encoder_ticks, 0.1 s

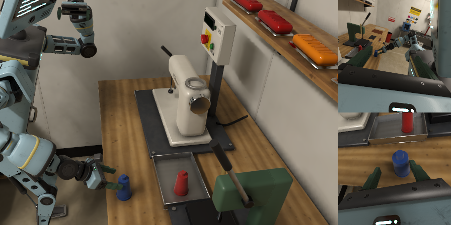R joints 33 112 -56 113 -113 -9 26, 420 -541 62, 79 17 -58, 21 -98 1, 76. L joints 84 22 -8 129 -74 74 13, 299 67 469, -4 -100 -7, -100 4 4, 110. Torso joints 472. Camera 383 -1362 953, 21 79 -58, 97 -22 6
2424,3322,1407,3335,762,1943,2348,76,2999,2294,1957,3516,1201,2892,2192,110,472

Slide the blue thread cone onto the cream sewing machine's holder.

2439,3253,1415,3302,769,1985,2309,76,2999,2293,1957,3516,1201,2892,2192,110,472
